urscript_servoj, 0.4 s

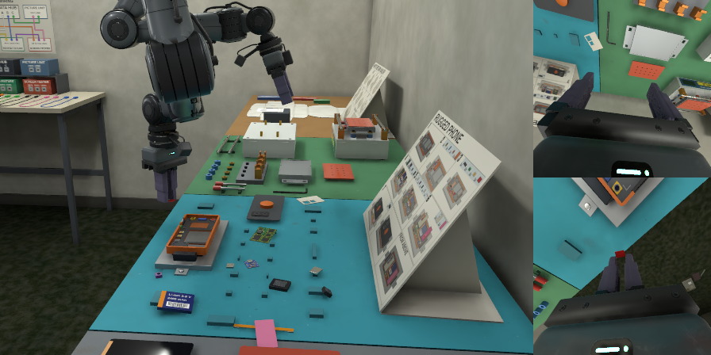R joints 17 17 -107 98 -40 -73 -1, 5 -15 58, 0 0 -100, -55 -83 0, 15. L joints -41 -3 3 139 -8 -79 3, 276 248 257, 34 0 -94, 0 100 0, 94. Torso joints 743. Base. Camera 313 -1079 458, -6 95 -31, 100 7 1
servoj([0.2909, 0.3019, -1.8711, 1.7066, -0.7005, -1.2656, -0.0172]) # right
rq_move(215) # right
servoj([-0.7073, -0.0552, 0.0598, 2.4339, -0.1349, -1.3728, 0.0520]) # left
rq_move(0) # left
set_torso([0.743])
set_base([0.000, 0.000, 0.0000])

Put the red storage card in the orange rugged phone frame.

servoj([0.2383, 0.4893, -1.7915, 1.8083, -0.4484, -1.2509, 0.2950]) # right
rq_move(221) # right
servoj([-0.7077, -0.0574, 0.0612, 2.4324, -0.1354, -1.3712, 0.0502]) # left
set_base([0.000, 0.000, -0.0001])
